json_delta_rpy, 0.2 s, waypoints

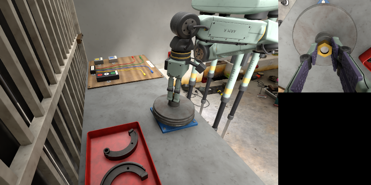R 664 182 108, 0 0 -100, 91 42 0, 27. Base. Camera 1025 495 427, -44 -70 -55, -83 55 -3

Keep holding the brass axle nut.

{"arm": {"rotation": {"roll": 0.0, "pitch": 0.0, "yaw": -24.8}, "grip": 0.00}, "base": {"forward": 0.0, "left": -0.2, "turn_left": 0.0}}
